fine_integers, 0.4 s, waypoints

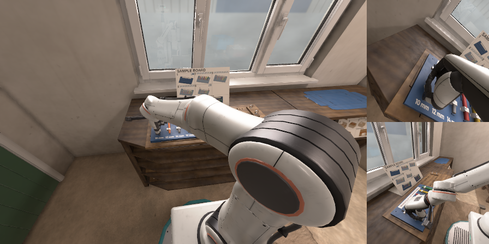R 554 236 44, 1 0 -100, 100 1 1, 0, tips 24 57 153, 27 73 155, 10 62 93, -14 58 83, -30 58 75. Base. Head -7 42. Camera 23 146 578, 74 -9 -67, -12 -99 0
55436,23585,4373,22142,22267,98,0,2428,5726,15341,2686,7336,15508,967,6164,9290,-1400,5815,8265,-3043,5781,7474,0,0,0,-1220,7331

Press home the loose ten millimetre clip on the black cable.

55284,20040,6186,22144,22270,-87,0,2519,6335,15172,2780,6728,15350,920,6314,8931,-1429,6053,7915,-3073,5932,7222,-11,-1,-2,-1219,7320
